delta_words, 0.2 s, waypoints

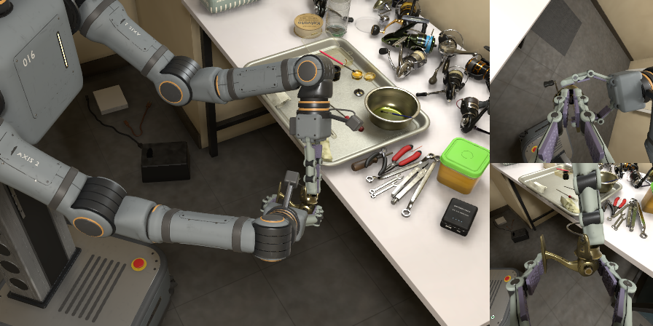R 97 951 775, 26 58 77, 95 1 -32, 80. L 131 903 792, -1 77 -64, -45 -57 -68, 7. Camera 1037, -1 73 69, 100 1 0

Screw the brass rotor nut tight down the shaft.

R right 0 tipaway 0 close 6 L down 2 near 1 tipaway 1 ccw 4 tipleft 3 open 2
